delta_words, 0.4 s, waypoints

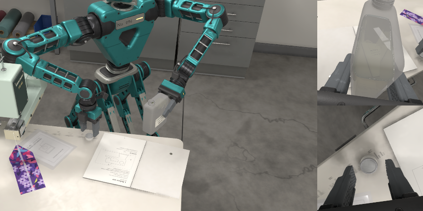R -204 1111 1222, 2 100 0, 87 -1 -49, 50. L 70 997 1233, -51 51 -70, -81 0 59, 53. Camera 1155, 4 62 78, 100 -7 0

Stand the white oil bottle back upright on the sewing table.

R right 72 up 137 near 15 tipaway 6 cw 18 tipright 11 L up 1 tipaway 0 close 7
